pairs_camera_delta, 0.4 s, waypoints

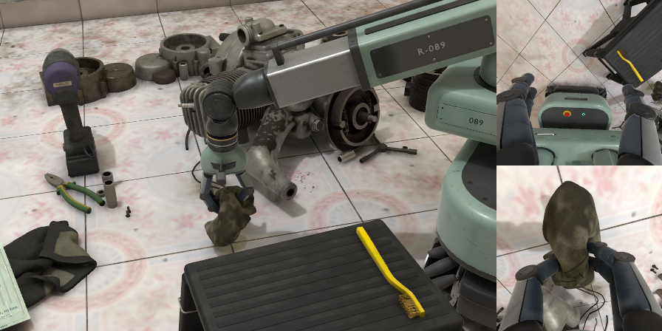R -47 83 1324, 2 83 55, -100 3 -1, 11, tips 0 -18 143, 12 10 145, -12 10 145. L 348 15 638, 3 84 54, -84 -27 46, 126, tips 0 75 145, 12 -74 147, -12 -74 147. Camera 895, -3 -84 -54

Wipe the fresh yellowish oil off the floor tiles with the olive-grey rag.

R: position x=+7 y=+59 z=+37 rotation rx=-0.3 ry=+0.4 rz=-0.6 grip=-11 thumb thumb_x=+0 thumb_y=+22 thumb_z=-11 index index_x=+0 index_y=-17 index_z=-8 middle middle_x=+0 middle_y=-18 middle_z=-8 | L: position x=+0 y=+0 z=+0
